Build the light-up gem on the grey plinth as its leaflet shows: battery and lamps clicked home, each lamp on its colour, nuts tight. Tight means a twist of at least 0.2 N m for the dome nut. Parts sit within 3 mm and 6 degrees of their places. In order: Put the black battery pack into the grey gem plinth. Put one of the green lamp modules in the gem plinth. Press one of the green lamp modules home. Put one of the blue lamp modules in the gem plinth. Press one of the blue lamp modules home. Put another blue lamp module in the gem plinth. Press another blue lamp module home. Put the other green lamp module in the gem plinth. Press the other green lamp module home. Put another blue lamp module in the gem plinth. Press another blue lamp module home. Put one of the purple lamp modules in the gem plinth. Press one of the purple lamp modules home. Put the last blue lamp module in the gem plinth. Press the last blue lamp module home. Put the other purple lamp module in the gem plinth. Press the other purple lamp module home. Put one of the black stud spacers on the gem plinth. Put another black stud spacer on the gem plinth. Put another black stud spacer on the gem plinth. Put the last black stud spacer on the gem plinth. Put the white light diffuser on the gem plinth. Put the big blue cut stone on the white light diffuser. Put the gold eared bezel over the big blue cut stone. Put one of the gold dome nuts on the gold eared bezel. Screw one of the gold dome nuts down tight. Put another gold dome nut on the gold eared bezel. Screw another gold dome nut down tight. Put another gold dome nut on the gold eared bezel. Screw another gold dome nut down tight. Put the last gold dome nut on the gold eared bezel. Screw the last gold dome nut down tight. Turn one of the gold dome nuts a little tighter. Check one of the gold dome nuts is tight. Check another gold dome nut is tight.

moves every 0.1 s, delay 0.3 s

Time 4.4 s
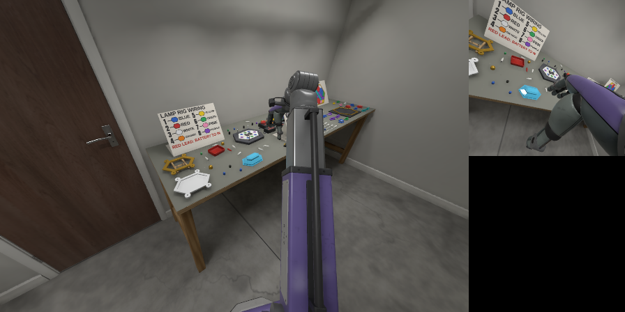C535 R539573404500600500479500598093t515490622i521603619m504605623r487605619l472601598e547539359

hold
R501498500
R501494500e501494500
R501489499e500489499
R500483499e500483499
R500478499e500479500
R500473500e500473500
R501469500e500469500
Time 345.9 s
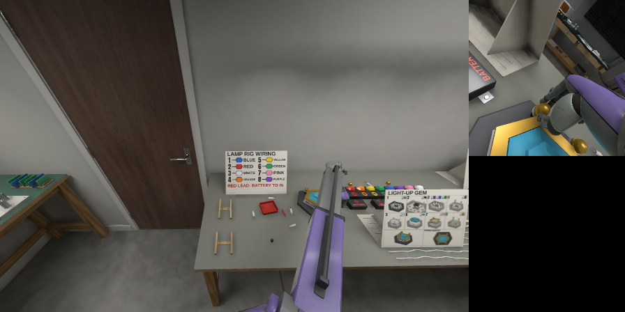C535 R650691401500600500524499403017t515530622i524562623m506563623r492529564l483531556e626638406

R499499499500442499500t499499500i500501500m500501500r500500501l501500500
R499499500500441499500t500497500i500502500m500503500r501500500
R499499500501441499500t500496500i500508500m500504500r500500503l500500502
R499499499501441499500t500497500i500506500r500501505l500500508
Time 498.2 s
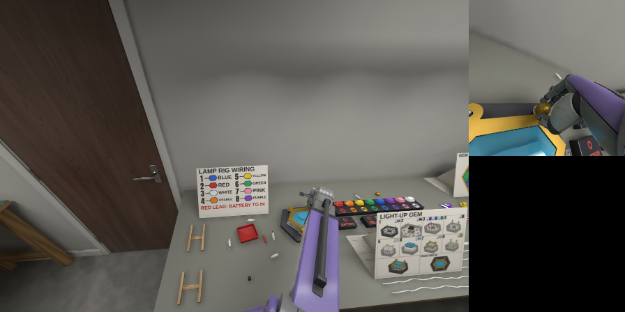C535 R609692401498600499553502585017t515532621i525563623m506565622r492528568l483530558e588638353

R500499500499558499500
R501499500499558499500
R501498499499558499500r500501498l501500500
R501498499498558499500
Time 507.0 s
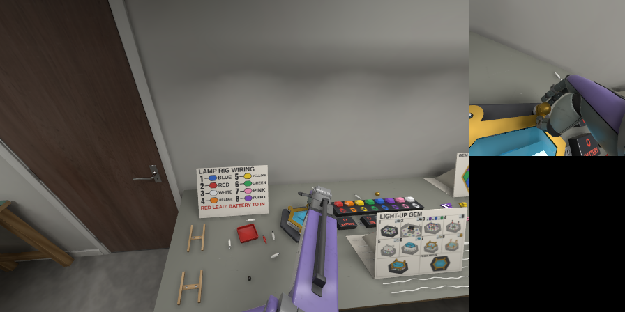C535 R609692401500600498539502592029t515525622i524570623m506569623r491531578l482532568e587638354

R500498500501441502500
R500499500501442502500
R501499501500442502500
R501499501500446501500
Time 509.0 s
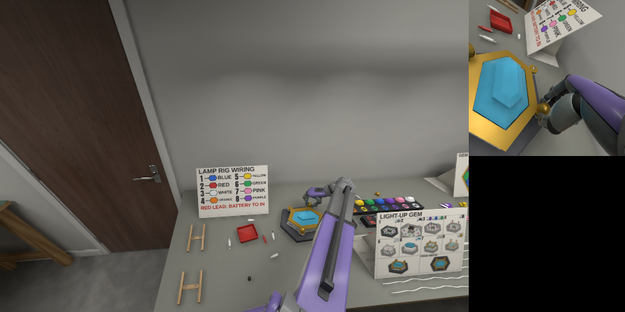C535 R609691401500600499414500551018t515531622i524564623m506564623r491531577l482532568e620639371

R499499499500558499500r500499496l501499496
R500499499500558499500i499493498r500499496l501500496
R500499500501558499500r500499496
R499499500501558498500r500499496l500500498
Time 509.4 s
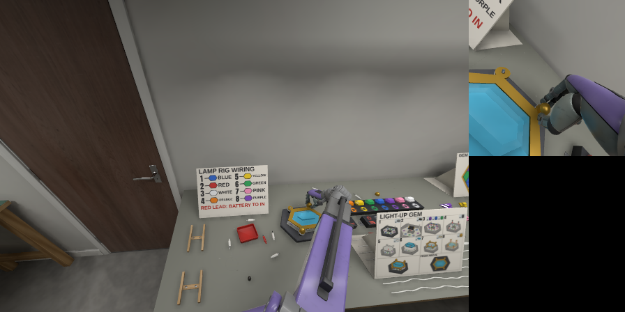C535 R609691401499600499480501598017t515531622i524563623m506564622r492530572l483531562e606638356

R499498500500558498500i498492498r500500496l500500498
R499498500500557498500
R500499500500557499500r500500497
R500499500499558499500
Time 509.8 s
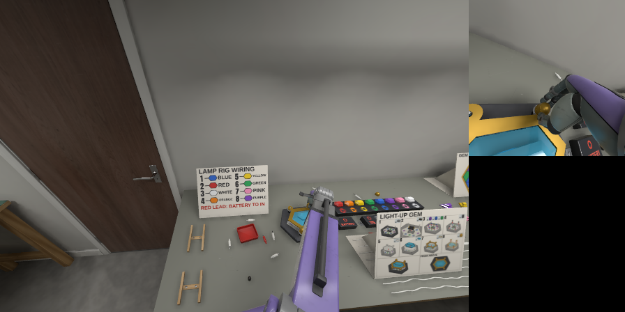C535 R609692401499600499545501589017t515532622i524564623m505564622r492528568l484531559e588638353

R500498500499558499500r500500497
R500498500499558498500
R501498499499559499500
R501498499498559500500
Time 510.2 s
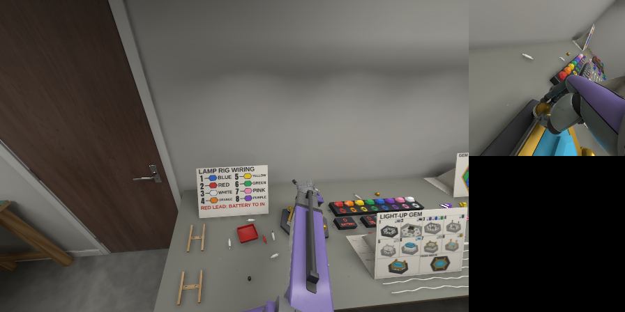C535 R609692401498600500597501525017t515532622i524564623m505564622r492528566l483531557e576638365

R500498499498558500500
R500498499498558500500m501495498
R500498499498555500500
R500498499498537500500
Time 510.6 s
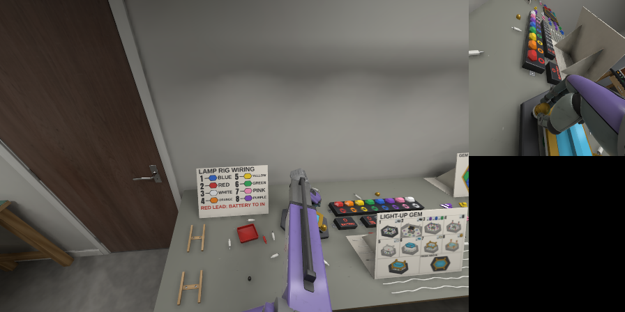C535 R609692401500600501587501450017t515531622i524563623m505563622r492528565l483531556e575638384

hold
hold
Rt502512496m500495499
Rt502514495m500494498
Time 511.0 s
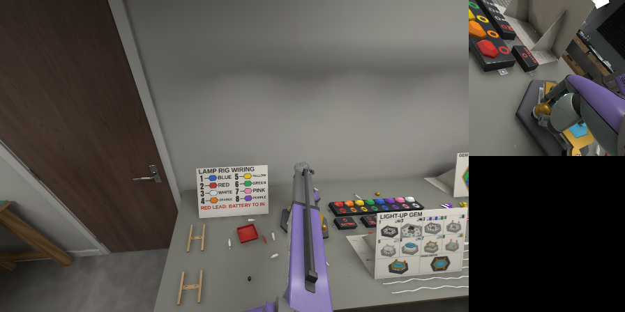C535 R609692401501600500543500410017t515531622i524563623m506564622r492528565l483531556e585639400

R500498499500499500500t501507498i499496499m500497499r500500499
R500498499500497500500t500501500i500501500m500500499r500499500l500499500
R500498499500484500500t500499500m500501500r499500500l500500499
R500499499500465501500i500501500r500500499l500501500
R499499498500450501500t500499500i500501500m500501500r500501500l500501500
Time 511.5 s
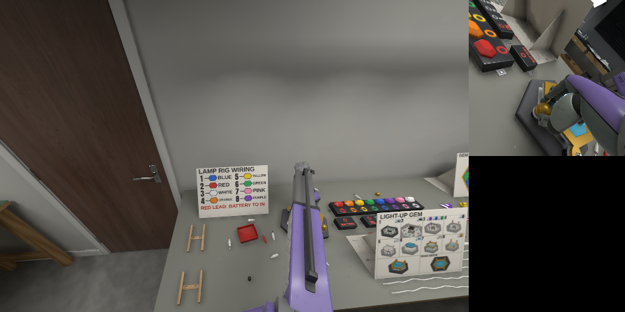C535 R609691401500600499543499410018t515531622i524564623m506564623r492528565l483531556e585639401

R499499498500444500500l500500501
R499499499501442499500t499497499i500503500m500503499
R500499499501442500500m500502500
R500499499501442500500
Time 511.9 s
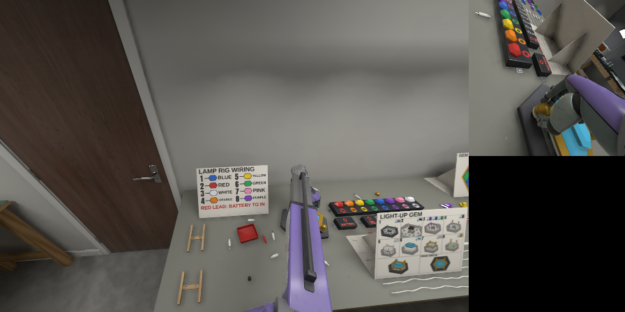C535 R609691401499600499580500439022t515528622i524565623m506565623r492528565l483531556e579639394

R500498499501441500500t500499500i500501500m500501500r500500504l500501504
R500498499502442500500i500501500m500501500r500501507l500500506
R500499499502442500500i500501500r500501505l500501510
R500499499502442500500r499502508l499501507
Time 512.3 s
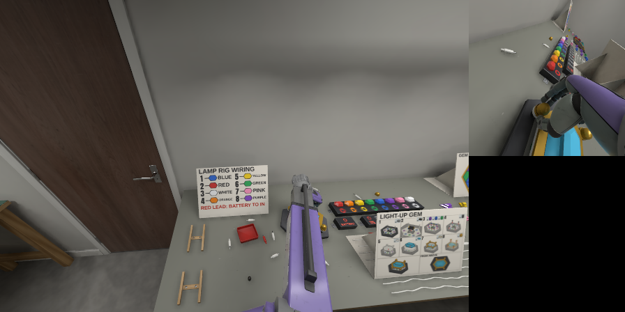C535 R609692401499600498599501512027t514526621i524568623m506568622r492529566l483531556e574638374

R501499499501442500500m500501500l499501505
R501498499501443501500r499501503
R501499500501442501500r500501502l500500504
R501499500502442501500l500500504
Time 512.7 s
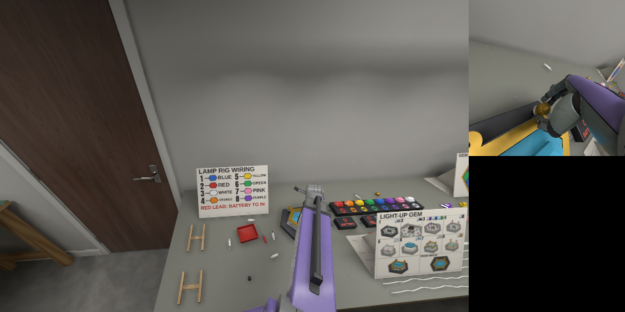C535 R609691401500600498563501578028t514526622i524569623m506569622r492530575l482532566e581638357

R501499501502442502500l500501502
R501498501501442502500l500501502
R501498501500441502500
R500499500500441502500
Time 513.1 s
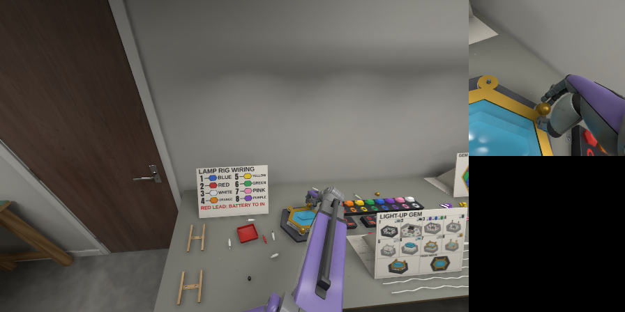C535 R609692400501600499492502600029t514526622i524569623m506569622r491531578l482532570e597638353

R500499500500442502500
R500499500500454502500
R501498500499474501500
R500499500499491501500
